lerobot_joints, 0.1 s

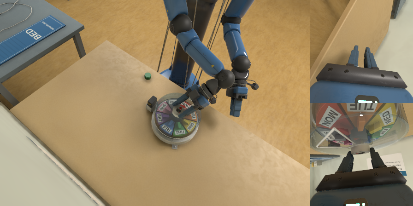R joints -50 35 57 -51 -98 93, 557 79 932, 52 -58 -62, 75 67 0, 51. L joints 16 -23 120 0 -44 -89, 455 325 890, 77 22 -60, 57 19 80, 21. Torso joints 707. Base. Camera 1006 78 1677, -51 -12 -85, -34 94 7
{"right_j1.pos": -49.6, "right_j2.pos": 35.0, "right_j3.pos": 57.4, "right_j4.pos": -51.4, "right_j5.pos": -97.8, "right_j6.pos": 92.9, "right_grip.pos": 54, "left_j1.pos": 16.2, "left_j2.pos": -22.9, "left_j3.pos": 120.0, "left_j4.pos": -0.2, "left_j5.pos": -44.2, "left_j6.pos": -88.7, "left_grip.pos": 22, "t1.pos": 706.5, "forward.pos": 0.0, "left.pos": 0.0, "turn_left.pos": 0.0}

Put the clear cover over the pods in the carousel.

{"right_j1.pos": -49.7, "right_j2.pos": 35.1, "right_j3.pos": 56.5, "right_j4.pos": -51.3, "right_j5.pos": -97.2, "right_j6.pos": 93.6, "right_grip.pos": 44, "left_j1.pos": 16.2, "left_j2.pos": -22.9, "left_j3.pos": 120.1, "left_j4.pos": -0.2, "left_j5.pos": -44.2, "left_j6.pos": -88.7, "left_grip.pos": 22, "t1.pos": 706.6, "forward.pos": 0.0, "left.pos": 0.0, "turn_left.pos": 0.0}
